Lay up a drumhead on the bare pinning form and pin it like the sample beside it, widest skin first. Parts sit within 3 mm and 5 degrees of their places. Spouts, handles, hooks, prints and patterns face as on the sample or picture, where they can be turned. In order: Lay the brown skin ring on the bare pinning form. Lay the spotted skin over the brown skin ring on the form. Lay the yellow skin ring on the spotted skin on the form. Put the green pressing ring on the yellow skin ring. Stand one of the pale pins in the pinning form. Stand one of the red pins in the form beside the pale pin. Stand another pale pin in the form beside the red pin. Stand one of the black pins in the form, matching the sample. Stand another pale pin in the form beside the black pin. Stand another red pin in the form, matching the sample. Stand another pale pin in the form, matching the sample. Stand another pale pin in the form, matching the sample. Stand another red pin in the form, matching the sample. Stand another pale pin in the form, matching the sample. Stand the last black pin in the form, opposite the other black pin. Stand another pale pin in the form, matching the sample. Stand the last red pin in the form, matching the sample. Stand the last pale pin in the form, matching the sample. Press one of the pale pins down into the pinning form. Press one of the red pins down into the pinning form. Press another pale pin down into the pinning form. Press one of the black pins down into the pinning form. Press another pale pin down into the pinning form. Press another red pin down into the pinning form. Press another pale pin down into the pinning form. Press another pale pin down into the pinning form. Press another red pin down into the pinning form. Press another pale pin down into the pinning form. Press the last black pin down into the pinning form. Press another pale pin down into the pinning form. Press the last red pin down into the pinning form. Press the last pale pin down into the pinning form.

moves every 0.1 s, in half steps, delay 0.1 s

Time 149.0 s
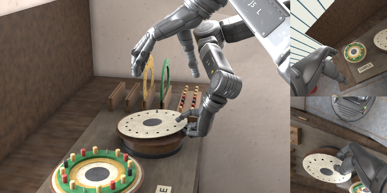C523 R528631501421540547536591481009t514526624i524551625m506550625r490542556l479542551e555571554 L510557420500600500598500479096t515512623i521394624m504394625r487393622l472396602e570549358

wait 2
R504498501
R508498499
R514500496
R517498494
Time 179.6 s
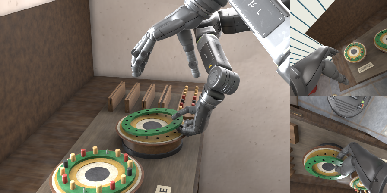C523 R526630502420540545531591473015t509523623i518553625m507553626r490544555l479542551e553561556 L510557420500600500598500479096t515512623i521394624m504394625r487393622l472396602e570549358

R508498499
R514500496
R518498496
R521498493
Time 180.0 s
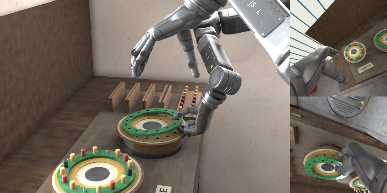C523 R528630501420540545531591473015t509523623i518553625m507554626r490544555l479542551e553561555 L510557420500600500598500479096t515512623i521394624m504394625r487393622l472396602e570549358

R525496492
R531490490500502500500
R535486487
R529486488
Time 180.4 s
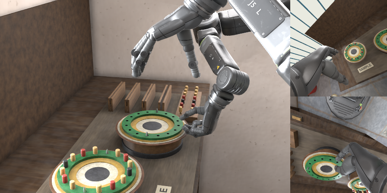C523 R533628498420540545531591473016t509523623i518553625m507555626r490544555l479542551e552562553 L510557420500600500598500479096t515512623i521394624m504394625r487393622l472396602e570549358

R521488491
R512490496
hold
hold
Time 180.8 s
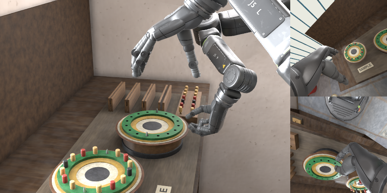C523 R536627497420540545531591473016t509523623i518553625m507555626r490544555l479542551e552562551 L510557420500600500598500479096t515512623i521394624m504394625r487393622l472396602e570549358

hold
R501478504494508501500t506504501i504512501m499512500r500496510l501497508
R499454506486520504500t506503501i504514501m499513500l500497508
R498434514476536505500i504511500m500511499l500498507e500476528
R495434521469548508500i503506500m500504499r500500504
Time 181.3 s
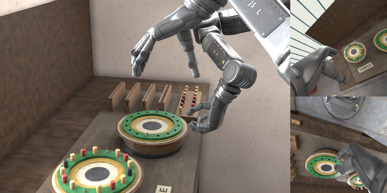C523 R536621498424542550526590464024t514526624i522564626m506566626r490540564l479539558e552560555 L510557420500600500598500479096t515512623i521394624m504394625r487393622l472396602e570549358

R494462529463554509500l500500501
R495496537463554509500l500500501
R496514545463556509500
R496512547463556511500
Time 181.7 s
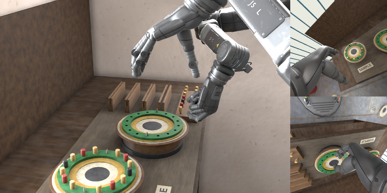C523 R535615505444553563502577437026t515526624i524567626m507567625r490540566l479539559e556563566 L510557420500600500598500479096t515512623i521394624m504394625r487393622l472396602e570549358

R495500555463556511500
R496486559463554511500
R495478565463554509500
R495476567461556509500
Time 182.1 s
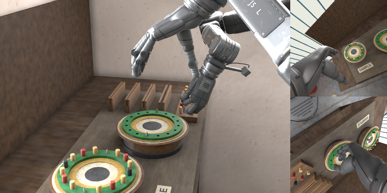C523 R535615516466568565468557424026t515526624i524568626m507567625r490540566l479539560e566566582 L510557420500600500598500479096t515512623i521394624m504394625r487393622l472396602e570549358

R495480569461556509500
R496486571463554509500
R496494575465556509500e574498569
R497500577463556509500
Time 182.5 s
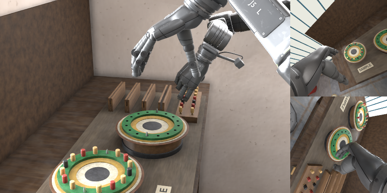C523 R534613530485583553436533431026t515526624i524568626m507567625r490540566l479539560e581567598 L510557420500600500598500479096t515512623i521394624m504394625r487393622l472396602e570549358

R497504577463556511500
R496510575463554511500
R497520567463554509500
R498532557463556509500
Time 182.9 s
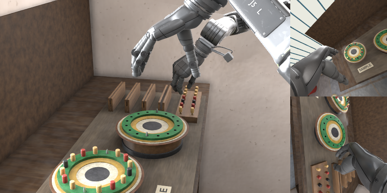C523 R534615545497595532411512456026t515526624i524568626m507567625r490540566l479539560e599567609 L510557420500600500598500479096t515512623i521394624m504394625r487393622l472396602e570549358

R498544547463556509500
R497552539465552509500
R498558529471544508500
R499558520479532507500
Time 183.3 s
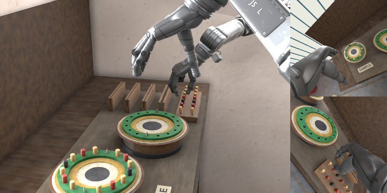C523 R533625553499600508400500492026t515526624i524568626m507567625r490540566l479539560e610571612 L510557420500600500598500479096t515512623i521394624m504394625r487393622l472396602e570549358

R502546512488518504500
R503532504
R500516500
hold
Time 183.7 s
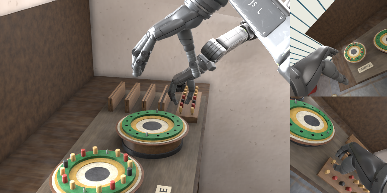C523 R533634555497600500400497504026t515526624i524568626m507567625r490540566l479539560e613573611 L510557421500600500598500479096t515512623i521394624m504394625r487393622l472396602e570549358

hold
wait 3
R500500498
hold
hold
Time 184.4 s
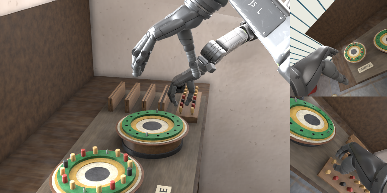C523 R533634554497600500400497503026t515526624i524568626m507567625r490540566l479539560e612574611 L510557421500600500598500479096t515512623i521394624m504394625r487393622l472396602e570549358

hold
R500512502t500506500i500494500m500495500e498498500
R502526502
R500524502i500494500m500495500
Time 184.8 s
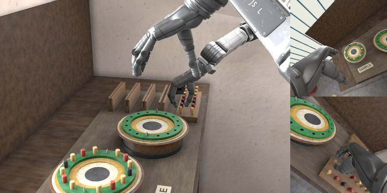C523 R533637555497600500400497503019t515530624i524564626m507564625r490540566l479539560e612574611 L510557420500600500598500479096t515512623i521394624m504394625r487393622l472396602e570549358

R502516500t500505500i500494500m500495500
R500506500t500504500i500494500m500495500
Rt500504500i500494500m500495500
Rt500505500i500493500m500495500
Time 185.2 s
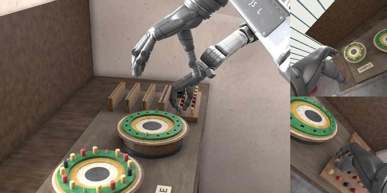C523 R533639554497600500400497503008t515535625i524557626m507558625r490540566l479539560e612575611 L510557420500600500598500479096t515512623i521394624m504394625r487393622l472396602e570549358

Rt501500500i500493500m500495500
Rt501504499i499498499m500499499r500500499
Rt501506498i499499498m499499498r500500497l500500498
hold
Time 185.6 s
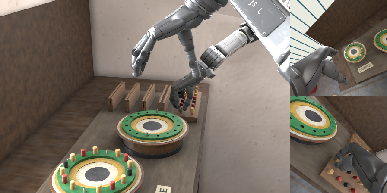C523 R533639555497600500400497503006t515535625i524554626m507557625r490540565l479539559e612575611 L510557420500600500598500479096t515512623i521394624m504394625r487393622l472396602e570549358

Rr500500497l501500497
R500488500t500504499r500500497
R500474500
R500454500r500501498l500501498
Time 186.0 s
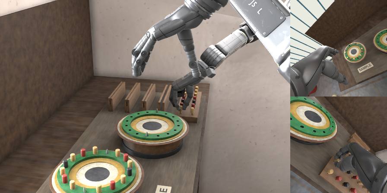C523 R533637555497600501400497504005t515536624i524555625m506558625r490540562l479539556e612574611 L510557420500600500598500479096t515512623i521394624m504394625r487393622l472396602e570549358

R499440496498500500500
R487434482
R475436463
R459444437
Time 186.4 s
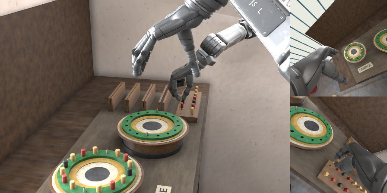C523 R531624551497600500400497504005t515536624i524555625m506558625r490541561l479540555e608572611 L511557421500600500598500479096t515512623i521394624m504394625r487393622l472396602e570549358

R444450417e402522451
R436456404e388522435
R434464402e391518424
R434476400e399516415
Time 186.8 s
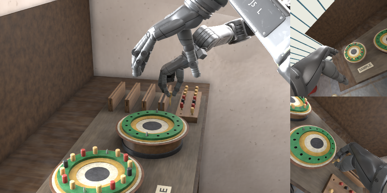C523 R518615532497600500400497504005t515536624i524555625m506558625r490541561l479540555e587576598 L510557420500600500598500479096t515512623i521394624m504394625r487393622l472396602e570549358

R433486398e409512408
R433492398e416508405
R434494400e426504401
R436498404e436500402
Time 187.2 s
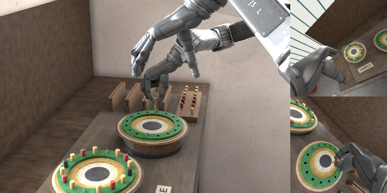C523 R504613511498600500400498504005t515536624i524555625m506558625r490541561l479540555e569578578 L510557420500600500598500479096t515512623i521394624m504394625r487393622l472396602e570549358

R441502411e449496406
R456512431e465500424
R469520452e480504444
R482522472
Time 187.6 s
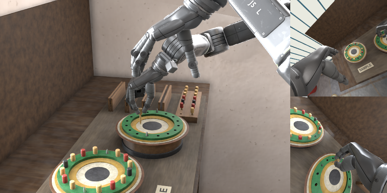C523 R494616495498600500400498504005t515536624i524555625m506558625r490541561l479540555e561578562 L510557420500600500598500479096t515512623i521394624m504394625r487393622l472396602e570549358

R490516485
hold
hold
R502498502
